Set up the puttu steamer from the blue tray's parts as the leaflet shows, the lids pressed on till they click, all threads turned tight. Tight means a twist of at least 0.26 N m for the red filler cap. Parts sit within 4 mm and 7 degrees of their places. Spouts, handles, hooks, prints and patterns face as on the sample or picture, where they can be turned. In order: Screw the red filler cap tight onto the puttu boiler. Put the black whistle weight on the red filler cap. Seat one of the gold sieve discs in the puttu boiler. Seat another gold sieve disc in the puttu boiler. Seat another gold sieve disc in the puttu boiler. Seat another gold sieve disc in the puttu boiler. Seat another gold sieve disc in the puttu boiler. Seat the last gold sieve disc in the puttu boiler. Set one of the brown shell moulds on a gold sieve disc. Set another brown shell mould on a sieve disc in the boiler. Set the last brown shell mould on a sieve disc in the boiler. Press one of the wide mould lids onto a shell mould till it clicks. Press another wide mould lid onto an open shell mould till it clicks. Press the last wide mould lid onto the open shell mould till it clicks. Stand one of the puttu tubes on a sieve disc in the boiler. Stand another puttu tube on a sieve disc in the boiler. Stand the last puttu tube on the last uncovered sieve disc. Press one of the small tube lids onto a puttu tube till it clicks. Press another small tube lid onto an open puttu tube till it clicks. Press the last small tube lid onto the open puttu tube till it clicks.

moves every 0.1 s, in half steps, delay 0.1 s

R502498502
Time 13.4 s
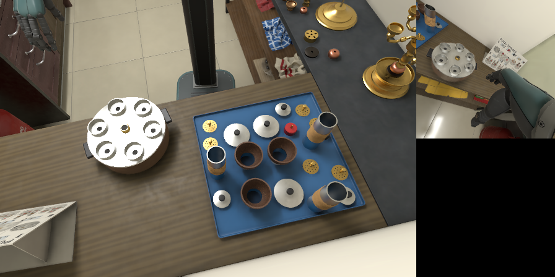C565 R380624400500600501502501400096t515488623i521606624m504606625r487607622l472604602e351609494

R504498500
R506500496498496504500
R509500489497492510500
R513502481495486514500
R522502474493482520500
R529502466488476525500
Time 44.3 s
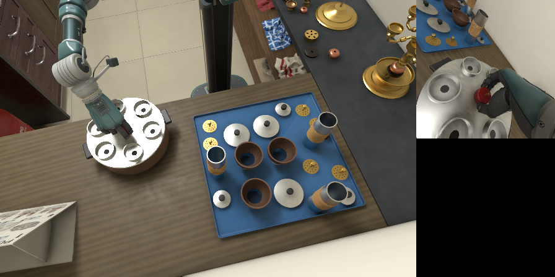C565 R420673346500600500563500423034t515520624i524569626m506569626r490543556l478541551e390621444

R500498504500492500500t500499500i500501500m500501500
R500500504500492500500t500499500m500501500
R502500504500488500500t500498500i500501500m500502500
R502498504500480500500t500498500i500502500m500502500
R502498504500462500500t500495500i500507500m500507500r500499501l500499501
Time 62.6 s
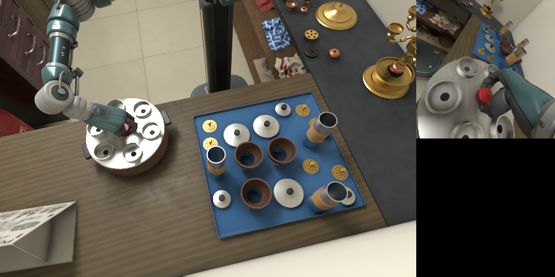C565 R419674347501600501600499494033t509522623i525568625m508572625r490543556l478541551e393615423

R500504500498506502500
hold
hold
R500504500500496500500t515528492i497487497m498484495
R500502500500486500500t506509499i498495499m499494499
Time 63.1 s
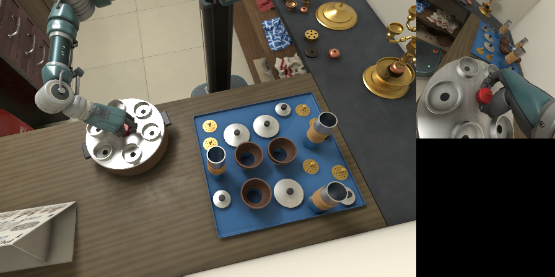C565 R419674346501600500600499494033t510522623i525568625m508572625r490543556l478541551e393615424

R500500500500482502500t500499500i500501500m500501500
R500500502500484502500t500499500i500501500
R500498502500486500500t499499500i500502500m500502500
R502496502500484500500t500498500i500502500m500502500
R502490502500476502500t500494500i500505500m500505500r500499501l500499501
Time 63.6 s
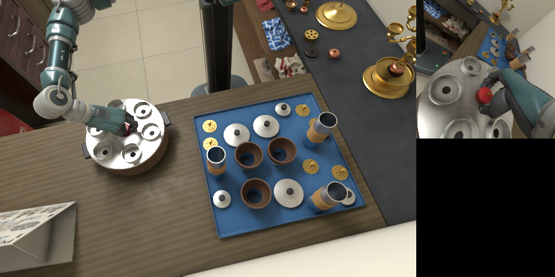C565 R419674346501600501600499510038t510519624i526571625m508574625r490543556l478541551e394614420

R502484502500464502500t503490500i499511500m500510500r500499502
R502486502500436500500t504489500i499513500m499512500r500498506l501498505
R502492502500412500500i499509500m499507500r500499504l501499504
R502494502500400500500t502497500i499504500r500498504
R502494502500398500500r500498503l500500502
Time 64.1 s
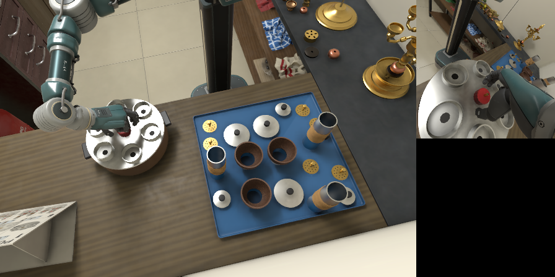C565 R419672346500600500580500560063t514508624i525585625m507586625r490541561l478539555e399613409

R502494504500404500500r500499503
R502494504500410500500i500501500l500500502
R502494504500410500500t501500501r500500502
R502494502500404502500r500500502l501500502
R502492502500400502500r500501501e511460491
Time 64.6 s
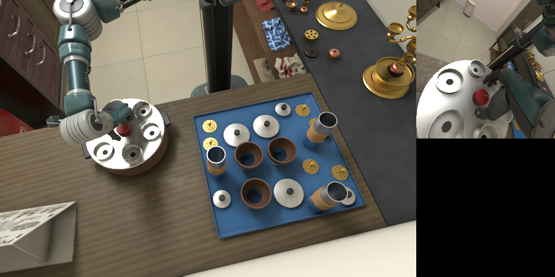C565 R419671346501600500506500600064t515507624i524586625m507586625r490539565l478539558e406611399

R500494504500398500500r500501501e502476498
R500494504502398500500l500500501
R500494502500398500500
R502494502500398500500
R504496502500398500500
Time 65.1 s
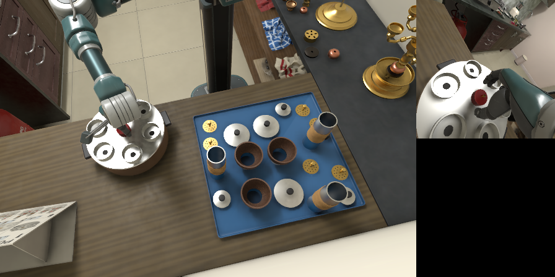C565 R419669346500600501423500563064t515507625i524586625m507586625r490540566l479539559e405606401

R502496502500400500500
R502494502500400500500
R500490504500414500500
R500484504500440502500
R502486502498466502500
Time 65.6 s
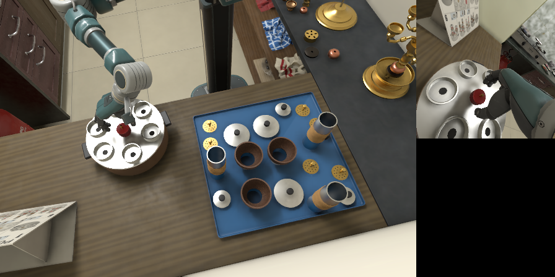C565 R419667346500600501402500480064t515507625i524586625m507586625r490540566l479539560e395616418

R502492500
R500498502500498500500
hold
hold
Rt500499500i499501501m499499500
Rt500495500i497507501m498485494
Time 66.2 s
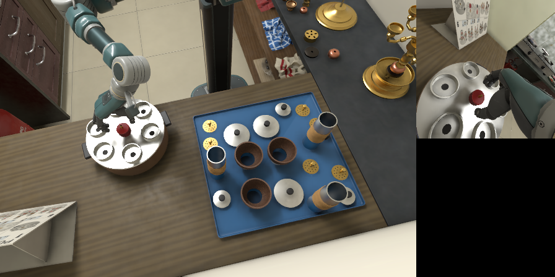C565 R419666346499600501403500474064t515507625i524586625m507586625r490540566l479539560e395617420

Rt500488500i495513500m498469480
Rt500484499i494516498m500462459
Rt500486498i494512497m501475458
Ri496506498
Rm501498489
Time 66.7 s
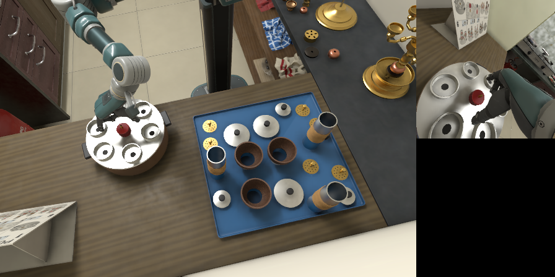C565 R419666346499600501403500474070t515490624i516605624m506545581r490540566l479539560e395617419

Rm500499496
hold
hold
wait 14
Re498492500
hold
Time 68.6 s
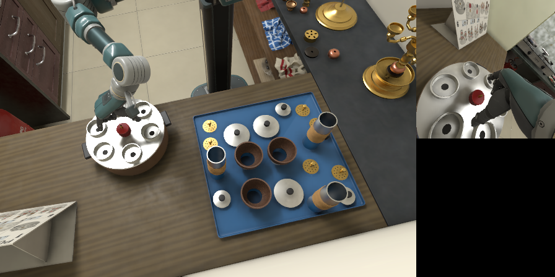C565 R419666346499600501403500474071t515488623i515606623m506543574r490540566l479539560e395617419

hold
hold
R502498502
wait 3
R502500502
Re498490504
hold
hold
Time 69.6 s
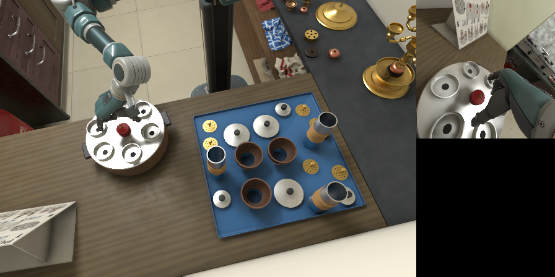C565 R419667346499600501403500474071t515488623i515606623m506543574r490540566l479539560e395615419

hold
hold
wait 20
R504476502500498498500t500506501i500492502
R512454503502494498500t500512501i500486502
R540438497502486500500t500515501i500484501
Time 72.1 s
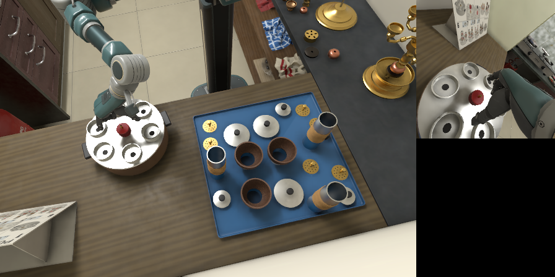C565 R420662346500600501404501472061t515494624i515598625m506543574r490540566l479539560e395615419

R575436489504480500500t500513500i500488500
R607450484506474500500t500512500i500489500
R626470483506470500500t500513500i500488500
R633484486506468502500t500513500i500488500
R635488488508468503500t500511500i500494500e562450418
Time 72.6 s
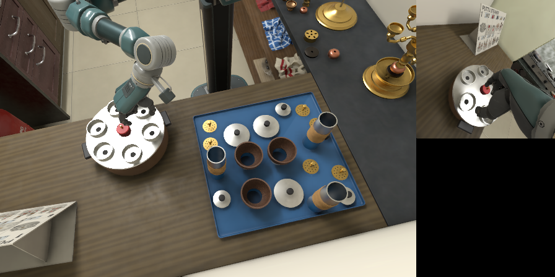C565 R444652342499600505412501453033t515513624i515579625m506543574r490540566l479539560e401608406

R637490488508466501500t500503500i500495500
R637488490508464501500t500501500i500496500
R637490494508462503500t500499500i500498500
R635488494506462502500t501509498i501490498m500500499r500500499l500500499
R637488496506460502500t500502500i500499500m500500501r499500500l500499500
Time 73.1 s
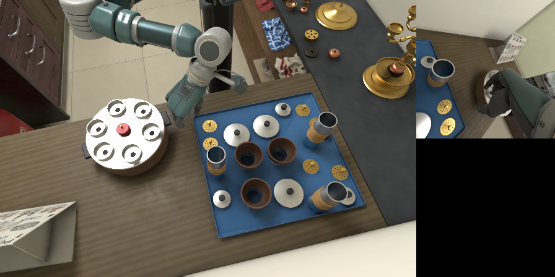C565 R480649339493599511432504427023t515520624i515572625m506543574r490540566l479539559e421596385

R636490500506460504500t500506499i500494499m500501500r500500499
R638490502506460504500t499498501i499504501m500501501r500500501l500500501e604474456
R636490502506460504500e607476464
R636488506506458504500e606480472
R636488508506458506500t500499500
